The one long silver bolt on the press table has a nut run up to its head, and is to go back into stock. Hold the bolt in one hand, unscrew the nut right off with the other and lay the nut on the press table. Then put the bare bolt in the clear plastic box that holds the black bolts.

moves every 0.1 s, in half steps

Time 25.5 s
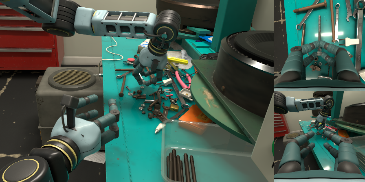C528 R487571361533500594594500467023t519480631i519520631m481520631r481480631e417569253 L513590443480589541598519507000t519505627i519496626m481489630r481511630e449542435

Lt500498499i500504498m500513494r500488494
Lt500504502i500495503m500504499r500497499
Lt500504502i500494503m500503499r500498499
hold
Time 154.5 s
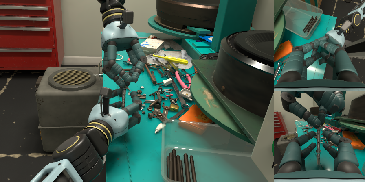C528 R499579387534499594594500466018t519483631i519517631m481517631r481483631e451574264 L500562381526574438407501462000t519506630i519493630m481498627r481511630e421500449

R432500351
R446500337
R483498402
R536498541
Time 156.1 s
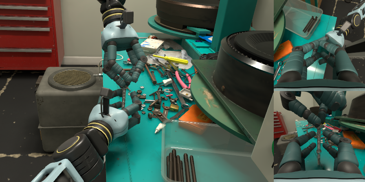C528 R499579387534499594594500466018t519483631i519517631m481517631r481483631e452574264 L500562381526574438407501462000t519506630i519493630m481498627r481511630e421500449

R432502348
R448500338
R483498402
R536498541
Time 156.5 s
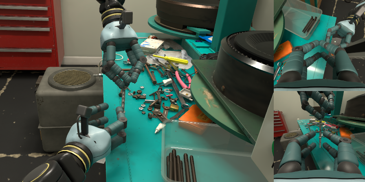C528 R491580367534500594594500466018t519483631i519517631m481517631r481483631e446572244 L499562379526575439407501462000t519506630i519493630m481498627r481511630e421500449

R565500649
R551498661
R511498596
R462500457
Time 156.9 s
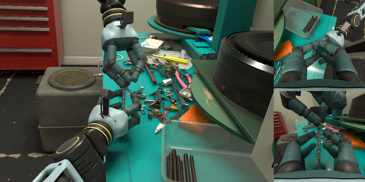C528 R499580387534499594594500466018t519483631i519517631m481517631r481483631e452574264 L500562381526574438407501462000t519506630i519493630m481498627r481511630e421500449

R432500348
R448500338
R483498402
R536498541
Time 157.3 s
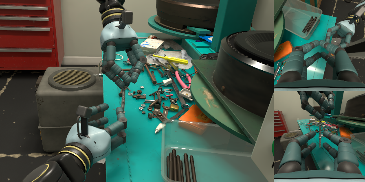C528 R491580367534500594594500466018t519483631i519517631m481517631r481483631e447572244 L499562379526575439407501462000t519506630i519493630m481498627r481511630e421500449

R567500650
R551498661
R509498597
R460500458
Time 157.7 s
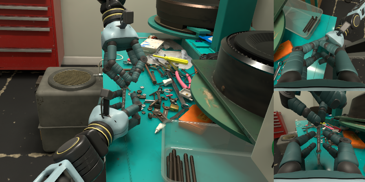C528 R499580387534499594594500466018t519483631i519517631m481517631r481483632e453574264 L500562381526574438407501462000t519506630i519493630m481498627r481511630e421500449

R432502348
R448500338
R483498402
R536498541
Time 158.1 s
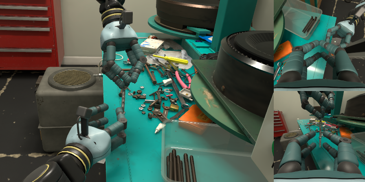C528 R491580367534500594594500466018t519483631i519517631m481517631r481483631e447572244 L499562379526575439407501462000t519506630i519493630m481498627r481511630e421500449

R568500649
R549500660
R509498597
R460500458
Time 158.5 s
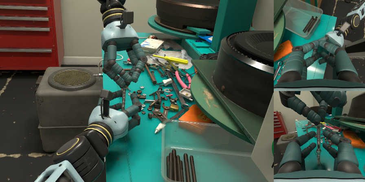C528 R499580387534499594594500466018t519483631i519517631m481517631r481483632e454574263 L500562381526574438407501462000t519506630i519493630m481498627r481511630e421500449

R432500348
R448500338e484472334
R479498389e522468382
R503498451e535478443
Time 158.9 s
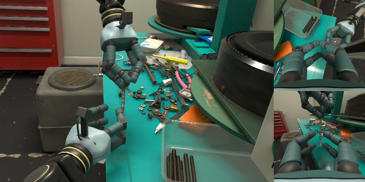C528 R491580367534500594594500466018t519483631i519517631m481517631r481483631e448571243 L499562379526575439407501462000t519506630i519493630m481498627r481511630e421500449

hold
hold
R500500497
hold
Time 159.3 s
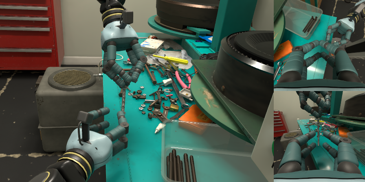C528 R492580365534500594594501466018t519483631i519517631m481517631r481483631e451570241 L500562380526574438407501462000t519506630i519493630m481498627r481511630e421500449

hold
hold
hold
R533500590
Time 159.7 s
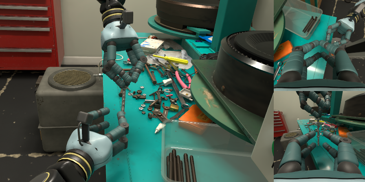C528 R492581365534500594594500466018t519483631i519517631m481517631r481483631e452570241 L500562380526575438407501462000t519506630i519493630m481498627r481511630e421500449

R559498667
R549496672
R510496603
R462500462
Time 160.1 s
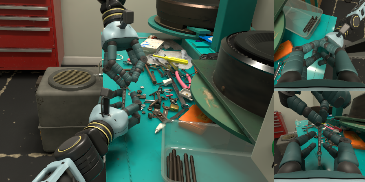C528 R498580387534499594594500466018t519483631i519517631m481517631r481483631e454574263 L500562381526574438407501462000t519506630i519493630m481498627r481511630e421500449

R431502350
R446500337
R483498402
R536498541
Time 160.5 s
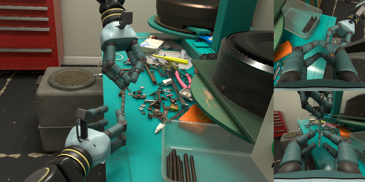C528 R492580367534500594594500466018t519483631i519517631m481517631r481483631e448571244 L499562379526575439407501462000t519506630i519493630m481498627r481511630e421500449

R567500650
R551498661
R509498597
R461502459
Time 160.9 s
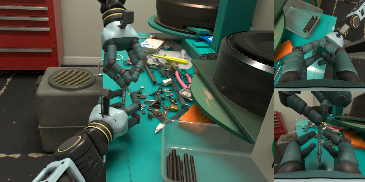C528 R498580387534499594594500466018t519483631i519517631m481517631r481483631e454574263 L500562381526574438407501462000t519506630i519493630m481498627r481511630e421500449

R432502348
R448500338
R483498402
R536498541
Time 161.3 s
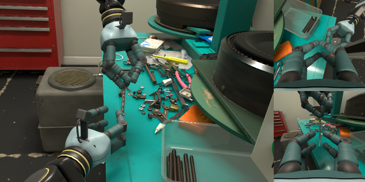C528 R492581367534500594594500466018t519483631i519517631m481517631r481483631e449571244 L499562379526575439407501462000t519506630i519493630m481498627r481511630e421500449

R565500649 Lt500497499
R551498661
R509498597
R461500459
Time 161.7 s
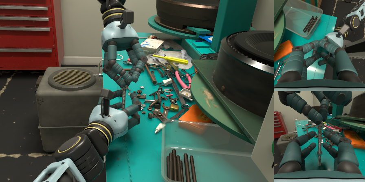C528 R498581387534499594594500466018t519483631i519517631m481517631r481483631e455573263 L500562381526574438407501462000t519506630i519493630m481498627r481511630e421500449

R432502348
R448500338
R483498402
R536498541 Lt500498499
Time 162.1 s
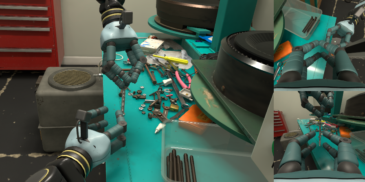C528 R491581367534500594594500466018t519483631i519517631m481517631r481483631e449571244 L499562379526575439407501462000t519505630i519493630m481498627r481511630e421500449

R566500648
R548498661
R509498597
R461500459
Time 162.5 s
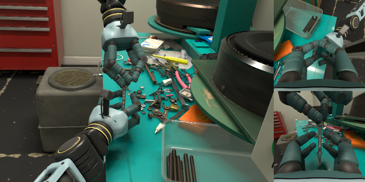C528 R498581387534499594594500466018t519483631i519517631m481517631r481483631e455573263 L500562381526574438407501462000t519506630i519493630m481498627r481511630e421500449

R432502348
R449500336
R483498402
R536498541
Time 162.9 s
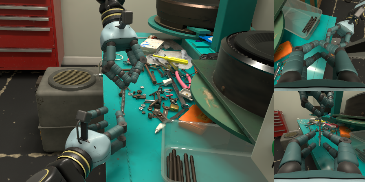C528 R492581367534500594594500466018t519483631i519517631m481517631r481483631e449571244 L499562379526575439407501462000t519506630i519493630m481498627r481511630e421500449

R565500649
R549498660
R511498596
R462500457
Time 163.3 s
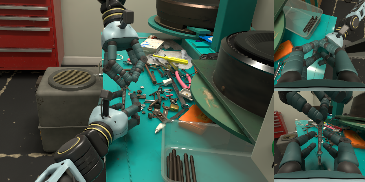C528 R498581387534499594594501466018t519483631i519517631m481517631r481483631e455573263 L500562381526574438407501462000t519506630i519493630m481498627r481511630e421500449

R432502348
R448502338
R483498402
R536498541
